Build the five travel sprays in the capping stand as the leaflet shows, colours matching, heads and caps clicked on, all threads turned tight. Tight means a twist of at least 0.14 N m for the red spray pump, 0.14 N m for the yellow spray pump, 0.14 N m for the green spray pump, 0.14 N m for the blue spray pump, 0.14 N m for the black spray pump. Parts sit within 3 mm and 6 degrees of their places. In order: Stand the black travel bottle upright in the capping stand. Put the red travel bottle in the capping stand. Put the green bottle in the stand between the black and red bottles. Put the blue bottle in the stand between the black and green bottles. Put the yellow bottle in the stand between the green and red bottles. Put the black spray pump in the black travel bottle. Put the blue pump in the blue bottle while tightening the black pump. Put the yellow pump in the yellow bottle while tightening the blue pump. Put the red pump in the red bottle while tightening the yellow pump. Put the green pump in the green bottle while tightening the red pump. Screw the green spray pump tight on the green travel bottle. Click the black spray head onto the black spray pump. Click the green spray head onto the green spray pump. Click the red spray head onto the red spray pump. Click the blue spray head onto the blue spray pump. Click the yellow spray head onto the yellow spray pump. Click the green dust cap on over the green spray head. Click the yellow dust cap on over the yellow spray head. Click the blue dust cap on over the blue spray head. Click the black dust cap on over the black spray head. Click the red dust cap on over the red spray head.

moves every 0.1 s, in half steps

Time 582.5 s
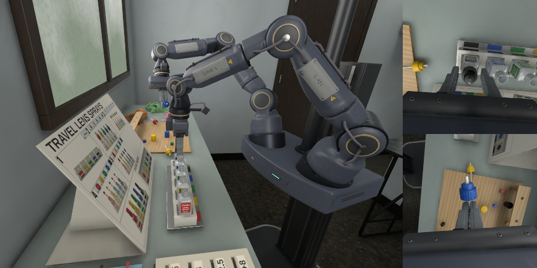C522 R461559466512595470408500461002e525489514 L483583409500600500519500402040e550488390

hold
L502492500
L502468498
L502440498502496500500
L505422491506472501500
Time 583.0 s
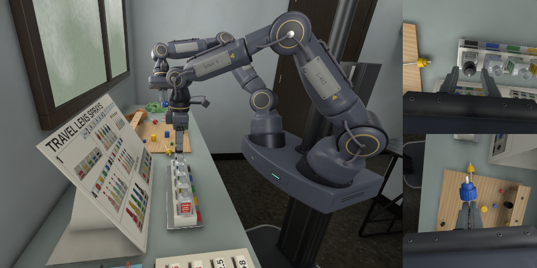C522 R461559466512595470408500461002e525489514 L483575409500600501522501402040e552486389

L508420481510446503503
L511440472514426502500e534468486
L510460470520412499500e532472486
L512474468524404497500
L510476468524406495500
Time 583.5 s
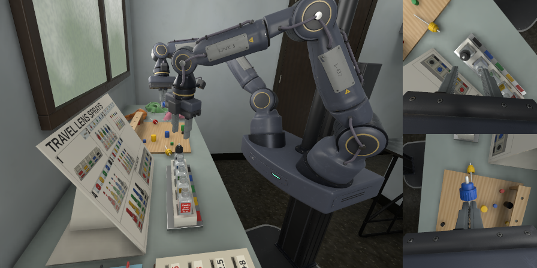C522 R461559466512595470408500461002e525489514 L485563402494599515581514443043e561478385

L510476468525406491500
R503498496 L512476468527404487500
R512498470496500497500 L512476468530404482500e522486485
R524498436489500495500 L512474468532404480500
R538498400483500494500 L510472468533404476500
